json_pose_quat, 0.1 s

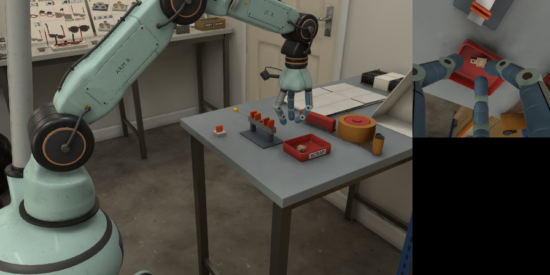R 580 -31 99, 0 -1 -100, 100 -3 0, 24, tips 0 -32 147, 12 6 147, -12 7 147. Camera -118 -754 522, 44 78 -44, 86 -51 -4
{"arm": {"position": [0.580, -0.031, 0.099], "rotation": [0.002, 0.719, 0.695, -0.002], "gripper": 0.024, "thumb": [0.000, -0.032, 0.147], "index": [0.012, 0.006, 0.147], "middle": [-0.012, 0.007, 0.147]}}

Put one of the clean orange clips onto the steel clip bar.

{"arm": {"position": [0.552, 0.015, 0.101], "rotation": [0.000, 0.719, 0.695, -0.002]}}
